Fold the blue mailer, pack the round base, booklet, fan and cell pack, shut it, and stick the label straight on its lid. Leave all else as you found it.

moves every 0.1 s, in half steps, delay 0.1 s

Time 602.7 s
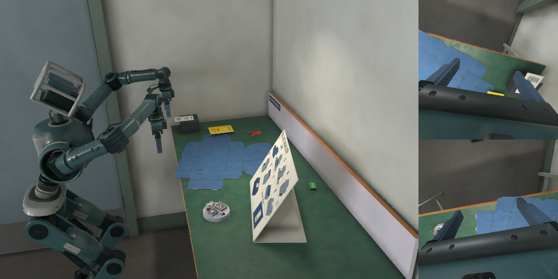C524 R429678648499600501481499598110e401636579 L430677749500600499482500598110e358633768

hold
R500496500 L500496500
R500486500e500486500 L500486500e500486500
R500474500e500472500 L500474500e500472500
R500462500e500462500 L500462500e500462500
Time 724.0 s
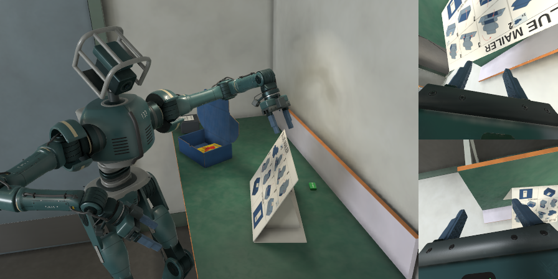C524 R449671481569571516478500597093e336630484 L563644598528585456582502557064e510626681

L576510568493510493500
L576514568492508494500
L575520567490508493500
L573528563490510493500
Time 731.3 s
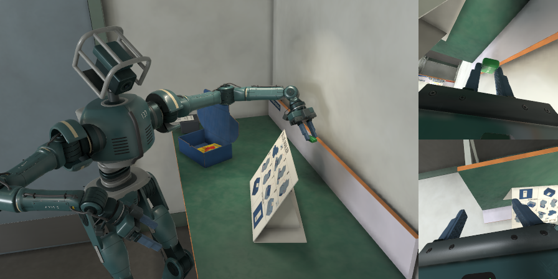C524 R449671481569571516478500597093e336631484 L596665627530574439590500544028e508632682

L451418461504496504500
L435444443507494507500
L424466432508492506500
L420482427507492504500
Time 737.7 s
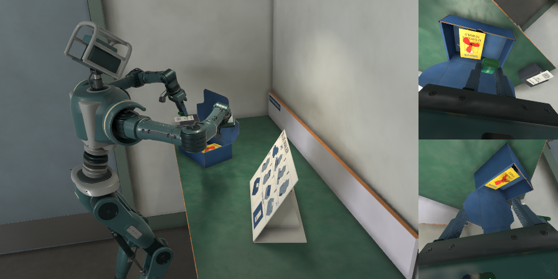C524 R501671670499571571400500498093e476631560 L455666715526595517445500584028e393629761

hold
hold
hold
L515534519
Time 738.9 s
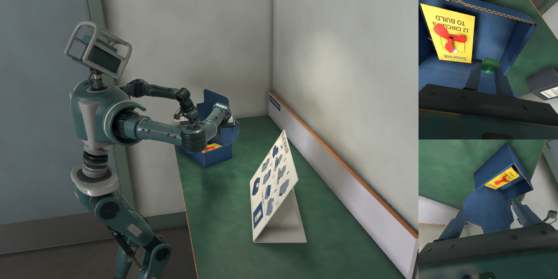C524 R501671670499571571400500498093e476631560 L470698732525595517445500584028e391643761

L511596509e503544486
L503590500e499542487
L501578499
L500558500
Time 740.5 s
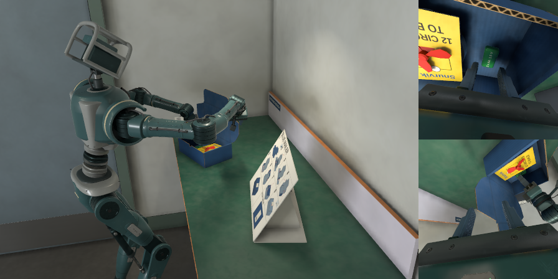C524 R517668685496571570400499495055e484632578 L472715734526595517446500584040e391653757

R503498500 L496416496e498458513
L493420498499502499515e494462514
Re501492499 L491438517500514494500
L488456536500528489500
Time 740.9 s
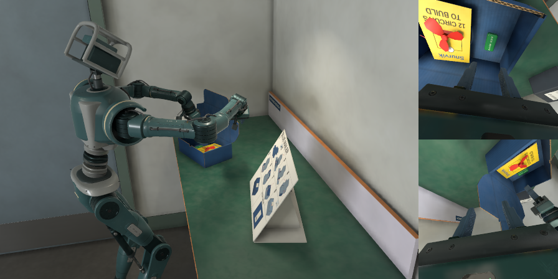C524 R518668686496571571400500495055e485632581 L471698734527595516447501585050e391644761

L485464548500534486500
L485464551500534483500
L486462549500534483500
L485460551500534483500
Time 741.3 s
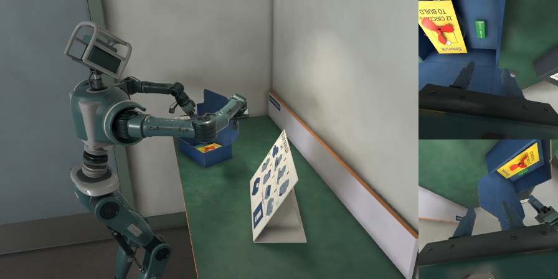C524 R518668686496571571400500495055e485631580 L468690744541591509470505595055e378641768

L483460549500534483500
L485460548502534484500
L488462545502534484500
L489462544500536483500
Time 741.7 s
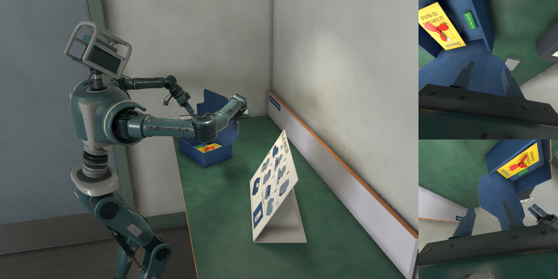C524 R518668686496571571400500495055e485631580 L465681755553585497495506600055e364640773

L491466539500536483500
L493468537502534484500
L499472531502534484500
L504476527500534483500
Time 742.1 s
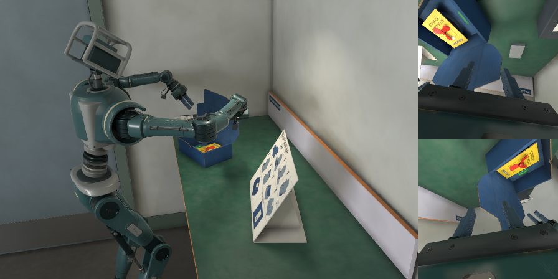C524 R518668686496571571400500495055e485631580 L463673763560578483521504598055e356639774

L506480524500536483500
L508484520502534484500
L505492511502520490500
hold
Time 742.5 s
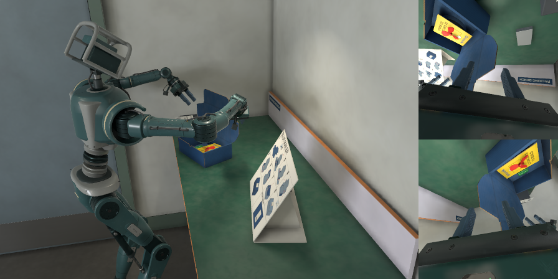C524 R518668686496571571400500495055e485631580 L464670768563571469544500590055e356642774

L501498499
L501498499500500500500
L500500500
hold
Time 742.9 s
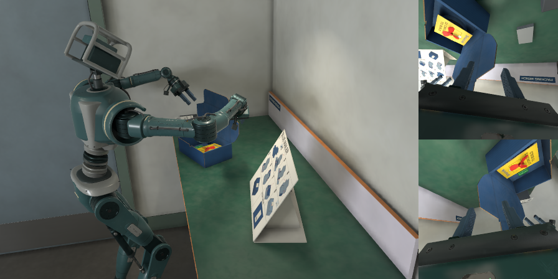C524 R518668686496571571400500495055e485631580 L464669768563571468545500589055e356642774

hold
hold
hold
L501502499
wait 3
R501518521 L514518489e513500499
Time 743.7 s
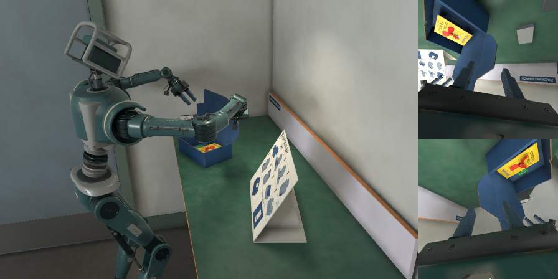C524 R518668686496571571400500495055e485631580 L464670768563571468545500589055e356642774

R500538541 L529536478e521504496
R500548550 L539546477e531514492
R499542542500500500497 L536544480500500500497
R495526521 L517526486
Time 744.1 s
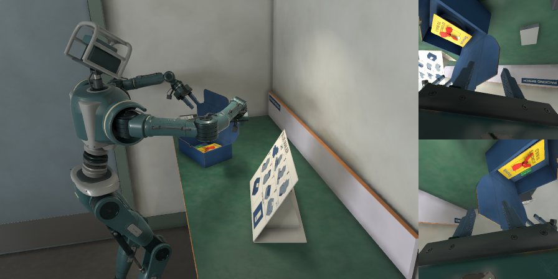C524 R518674693496571571400500495055e486633587 L470676764563571468545500589055e361643773

R490510501500500500497 L499510493500498500497
R489500491 L490500496
R489498491500500500497 L489500494500500500497
R490500493 L489500494
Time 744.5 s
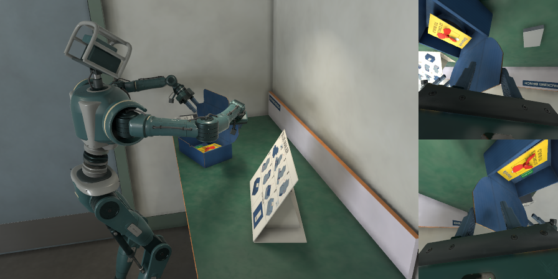C524 R517678695496571571400500495049e486634588 L471679762563571468545500589049e362645773

R487500493500500500497 L490500493500500500497
R486500494 L492500491
R485498495500502500497 L493500490500498500497
R484498498500514500500 L493500487501486501500
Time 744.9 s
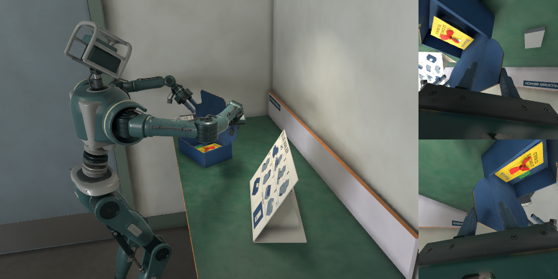C524 R514678693496571571400500495043e486634586 L469679760563571468545500589044e359645773

R482500501500528500497 L495500486501472501497
R480500502500534500500 L493500484500466500500
R482498504501534499497 L495500483499464499497
R483498505501536499500e500474503 L496500482500464500500
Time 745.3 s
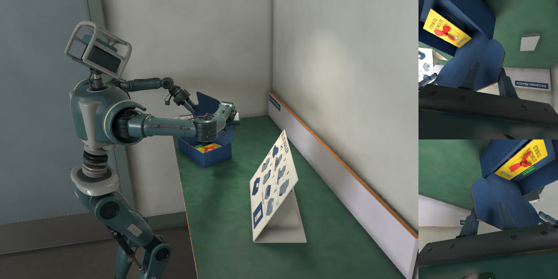C524 R511678693508571570401500512038e485631583 L468679758567571480529499596038e356644774

R483500505500536500497 L499498482500464500497e501492501
R483500505501536501500 L499500482500464500500
R483500508501536501497 L502498482499464499497
R484500510500536500500 L503500480499464499500
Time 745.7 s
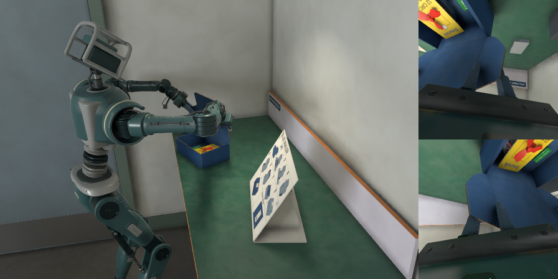C524 R507677694526571566407500537032e486627584 L467679754570571499503499600033e356642774

R484500512500536500497 L505500482500464500497
R484500512501538501500 L505500482500464500500
R484500512501538501497 L506500480500464500497
R486500514500536500500 L508502482500464500500
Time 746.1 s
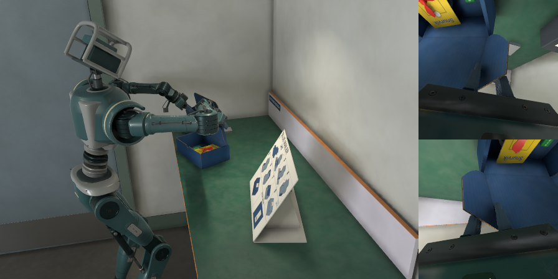C524 R504678696542571556420500560027e487628590 L467679751569571517477499597028e362644773

R487500515500536500497e504498560 L508502482500464500497
R487500515500536500500e503498561 L509502483499462501500
R487502512503534497497e500504558 L506504483500466497497
R482510501510520488500e499514531 L495510483507480487500e519516491
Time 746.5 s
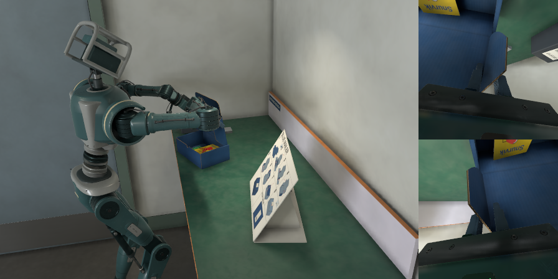C524 R502677698556571544439500579022e488628602 L469679747562571534452500588023e372647769

R475520491515506478497 L481520480516494476497e489524500
R471524487518498472500 L475524482521500472500
R472526488518498472497 L476526484521502472497
R476528489519498474500 L480526488518500472500
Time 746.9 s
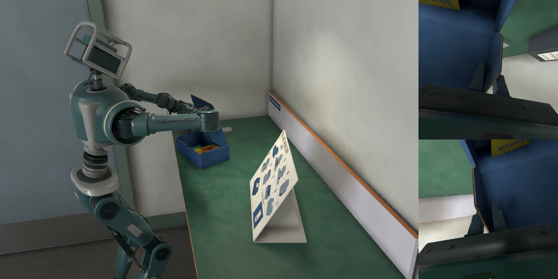C524 R497680697569557545446500584017e488633604 L466682743568557545445500583017e372651768

R476530489519498474497 L482526487518500472497
R478532491518498472500e494544511 L482526487521500472500
R479530492516498474497e493540515 L483528488521500472497
R482532492518498475500e490546515 L485530490519500471500
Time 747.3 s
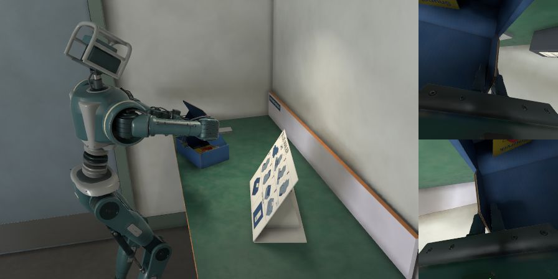C524 R493685694579534551446500584012e487642605 L461687740578535552445500583012e368660767

R480534494519498474497e487552518 L488532490518502472497
R483536497518498472500 L490532490519502474500
R483534500515498475500 L493532487518502475500
R489526503509496486500e487538507 L497522489510502485500
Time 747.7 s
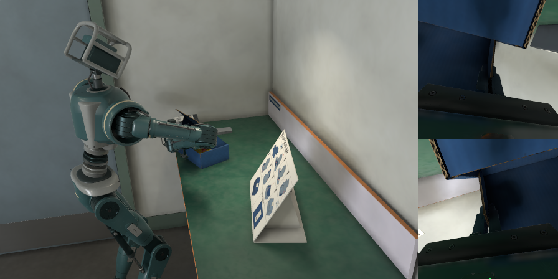C524 R490690691584509553446499584005e485652608 L458693739583510555444500583003e365668763

R494514506502496496500
hold
hold
L506502494501504504506
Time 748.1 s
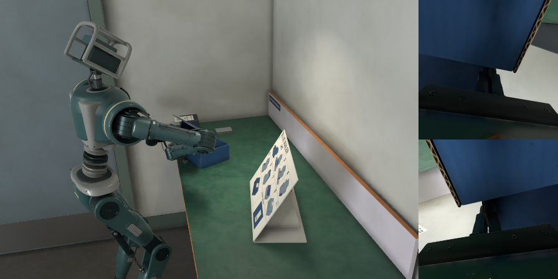C524 R489693691584500554446499584005e483657609 L457695738583501556444501583003e365671762

hold
L506502494500502503500
hold
R498504507 L500508497500502503500
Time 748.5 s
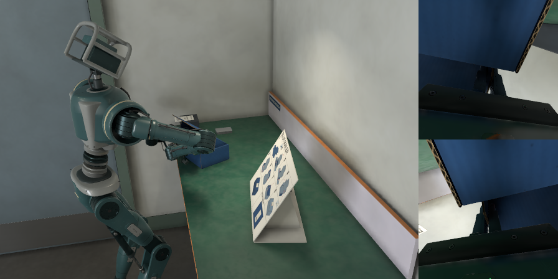C524 R489693691584501554446499584005e483657609 L457695738583502555445501583009e365671762

R498502507496498504500 L493520496498504504500
R500498508494498506500 L485532493496506507500e490498504
R500496506494498506495 L482536492497508508500
R503498503496498504500 L486532494498506507500
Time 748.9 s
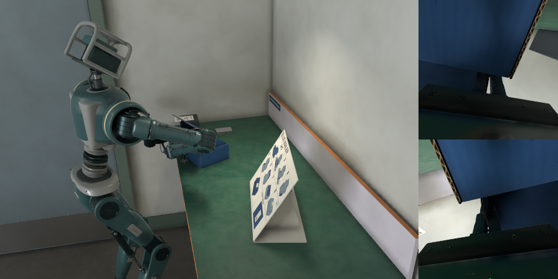C524 R489693692584504554446499584004e483656609 L455699737585505553447501585009e363671762

R501500501 L493526498
L500518500
R500502500499500501500
hold
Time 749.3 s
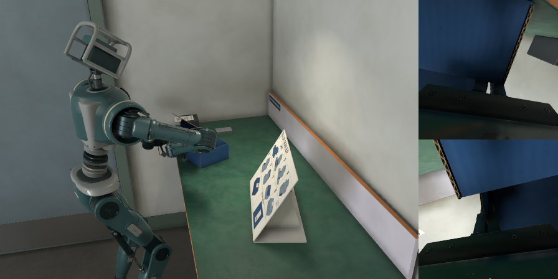C524 R489692692583506555445500584002e484655608 L453703736585506552448500586009e362672762

hold
L501510501499500501491
hold
hold
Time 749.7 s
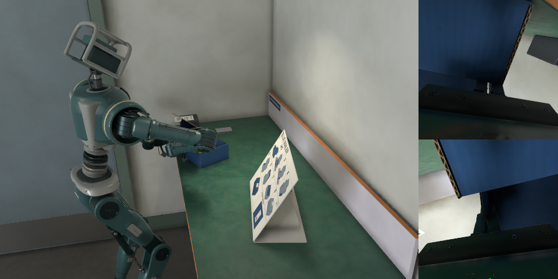C524 R489692692584506555445500584002e484655608 L453703737585506552448500585004e362672762

hold
R500502503500498500514
hold
hold
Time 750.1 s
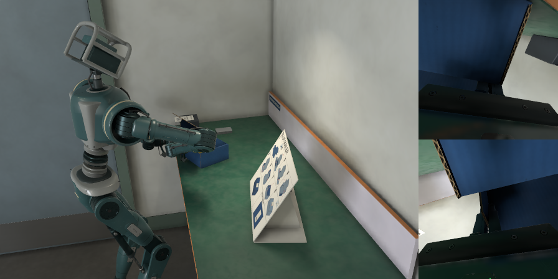C524 R489692692583506555445499583009e484655608 L453703737584505554446501584002e362673761

L504510493
R495502491
R475500477
R460498466e491526481
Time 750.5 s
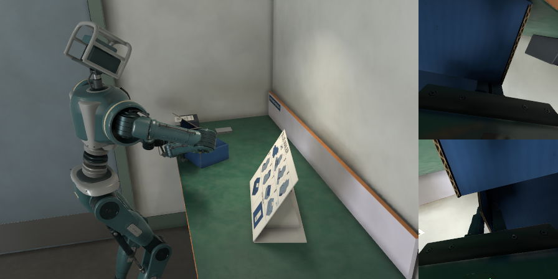C524 R487692691583506555445500583016e484655608 L453703737584505554446501584002e362673761

R456498465500502500500e488536476
R470496465493496501540e494516462
R495490466482486504540
R516486468473480506540
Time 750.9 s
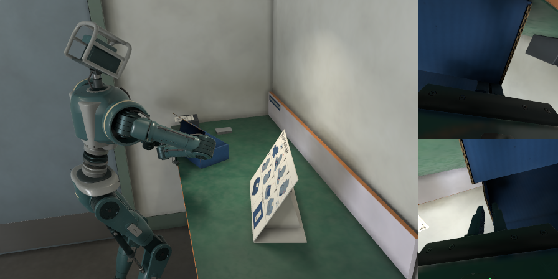C524 R479691684582509557442502582022e482660602 L453703737584505553447501585002e362673761

R521486469470478506540
R519486474470478506540
R519486476470478506540
R520484481470478506532
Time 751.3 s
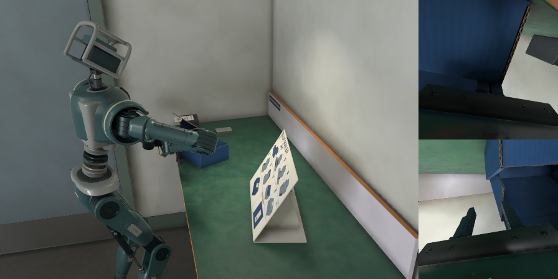C524 R483688677571526566430516569058e484647586 L453703737584505553447501585002e362672761

R520482484470478506500
R519480488470478506500
R520480489469478508500
R519478493469478508500e483450461
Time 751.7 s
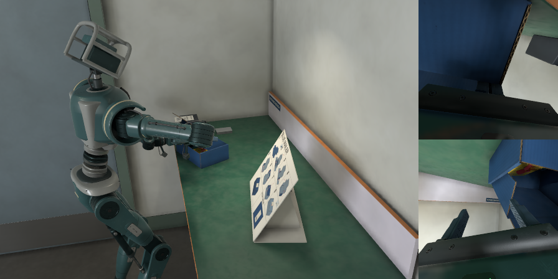C524 R487684674558544568419526552085e482633573 L453703737584505553447501585002e362672761

R518476496470478506500
R518476502470478506500
R518474505470478506500e494454500
R517474509469478508500e498454513
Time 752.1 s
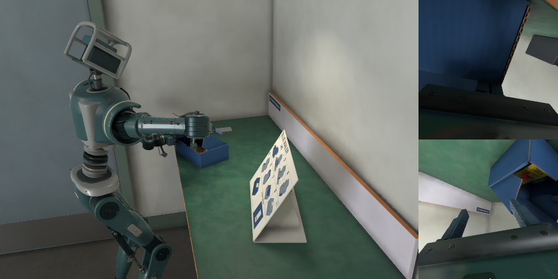C524 R491678673544561565410531531085e479622567 L453703737584505553447501585002e362673761

R515476513469478508500e504458524
R512474519469478508500e508460537
R508474523469478508500
R506472530470478506500
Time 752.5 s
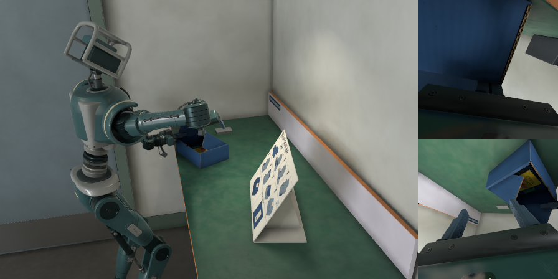C524 R493672677530577556405531509085e479613572 L453703737584505553446501584002e362673761

R503474535470478506500
R499476540469478508500
R493476545469478508500
R486478552470478506500
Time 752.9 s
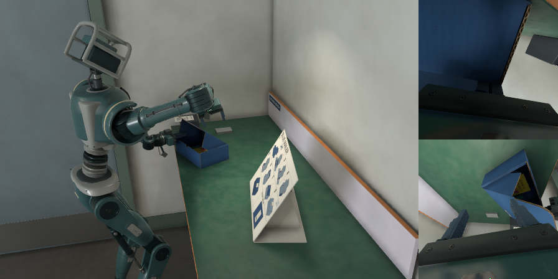C524 R493666685518589541404525487085e481604586 L453703737584505553446501584002e362673761

R477482560472478508500
R470484567472478508500
R464490570472478505500e483488618
R456496572474480505500e474492618
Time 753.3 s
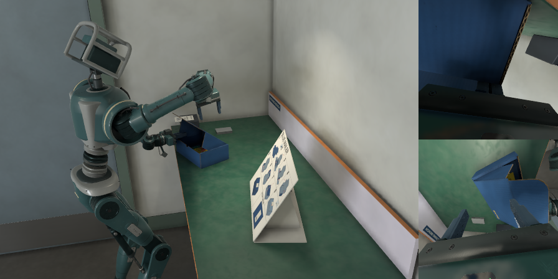C524 R488662698507597523407515466085e481600608 L453703737584505554446501584002e362673761

R443504579476482506500e466502624
R437508582477484505500
R436510580479484504500
R449510562483488502500
